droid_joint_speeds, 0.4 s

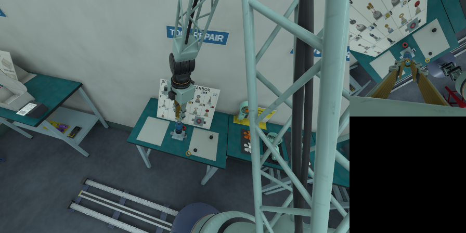R joints -35 34 124 0 22 74, 534 351 229, 0 0 -100, -64 -77 0, 25. Torso joints 225. Camera 51 231 864, 58 18 -79, 29 -96 0

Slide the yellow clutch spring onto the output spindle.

[0.01, 0.04, 0.01, 0.02, -0.06, -0.03, 0.92, 0.000]
